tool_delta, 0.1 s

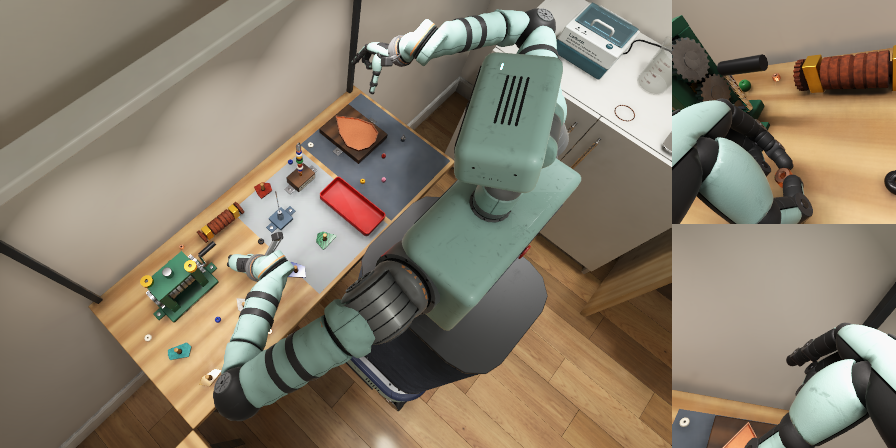R 94 848 778, -37 91 -18, -43 0 90, 60, tips 13 -11 103, 13 88 104, 5 36 62. L -203 1119 390, 1 93 37, 100 0 -1, 2, tips 15 -26 90, 16 -46 92, 5 -37 60. Base. Camera 1970, 3 91 41, 100 -3 0

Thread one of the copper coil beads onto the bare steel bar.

R500500500t500500500i500501500m500500501 L536516472496500509498t500498500i500502499m500500500 B500500500
